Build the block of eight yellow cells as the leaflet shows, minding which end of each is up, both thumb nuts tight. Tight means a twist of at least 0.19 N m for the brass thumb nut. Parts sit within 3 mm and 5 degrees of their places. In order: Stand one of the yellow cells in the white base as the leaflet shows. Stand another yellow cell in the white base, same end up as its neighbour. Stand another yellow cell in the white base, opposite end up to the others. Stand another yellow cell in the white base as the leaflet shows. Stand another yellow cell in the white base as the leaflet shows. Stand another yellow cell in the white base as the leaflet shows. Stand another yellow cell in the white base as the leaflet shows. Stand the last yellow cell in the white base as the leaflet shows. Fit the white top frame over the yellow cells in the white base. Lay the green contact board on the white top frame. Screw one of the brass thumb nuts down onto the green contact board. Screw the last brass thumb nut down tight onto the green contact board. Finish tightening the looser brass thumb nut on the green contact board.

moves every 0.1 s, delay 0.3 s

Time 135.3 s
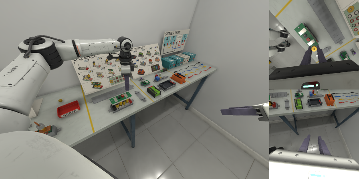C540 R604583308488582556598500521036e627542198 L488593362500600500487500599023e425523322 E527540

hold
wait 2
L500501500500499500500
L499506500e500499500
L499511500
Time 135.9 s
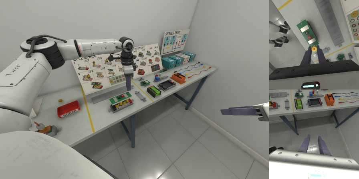C540 R604583308488582556598500521036e627542198 L489593362500600500481500598023e425523322 E527540

L500514500
L500515500
L500514500
L499513500
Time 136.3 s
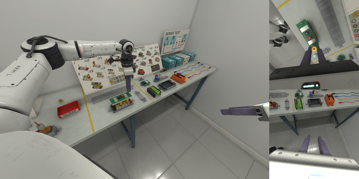C540 R604583308488582556598500521036e627542198 L489596362500600500480500598023e425523322 E527540

L500510500
L500506500
L500503500
hold
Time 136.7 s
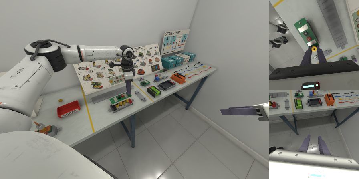C540 R604583308488582556598500521036e627542198 L489602362500600500480500598023e425526323 E527540

hold
L500500500500523500500
L500500500500546500500
L500500500500554500500
L500500500500555500500
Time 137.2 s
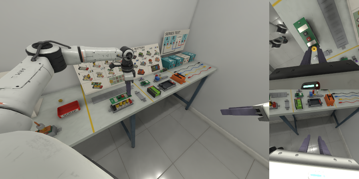C540 R604583308488582556598500521036e627542198 L489603362500600500480500598023e425527323 E527540

L500500500500555500500e500500500
L500500500500555500500
L500500499500555500500
L500500499500555500500
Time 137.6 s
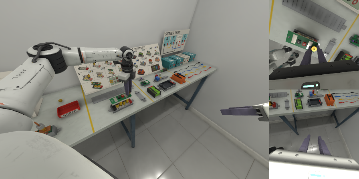C540 R604583308488582556598500521036e627542198 L489603362500600500561500579023e425528323 E527540

L500500500500555500500
L500500500500555500500
L499500500500555500500e500499500
L499500500500554500500
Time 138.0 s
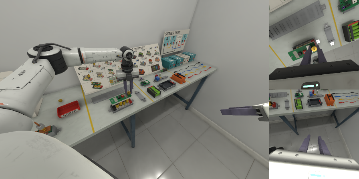C540 R604583308488582556598500521036e627542198 L489603362500600500600500508023e425529323 E527540

L499500500500554500500
L499500500500555500500
L499500500500555500500
L499500500500555500500
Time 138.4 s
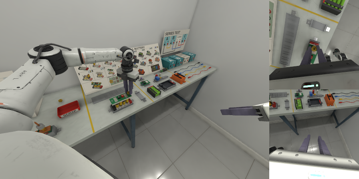C540 R604583308488582556598500521036e627542198 L489603362500600500580500440023e425529323 E527540

L499500500500555500500
L499500500500555500500e500499500
L499500500500555500500
L499500500500555500500
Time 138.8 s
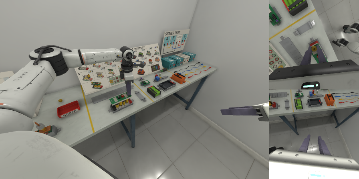C540 R604583308488582556598500521036e627542198 L489603362500600500500500400023e424531323 E527540

L499500500500554500500
L500500500500554500500
L500500500500555500500
L500500500500555500500e500500500
